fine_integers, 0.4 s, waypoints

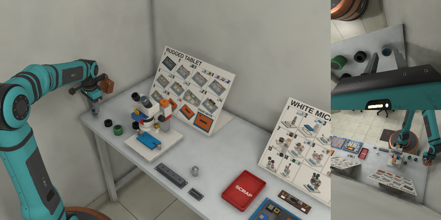R 465 366 61, -1 6 -100, -7 100 6, 44. Base. Camera 28 -745 934, 49 61 -62, 77 -64 -3
46546,36627,6090,1156,-31336,-990,4371,0,0,0

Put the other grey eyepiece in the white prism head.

46537,36591,5787,1161,-31340,-1006,4370,12,7,1
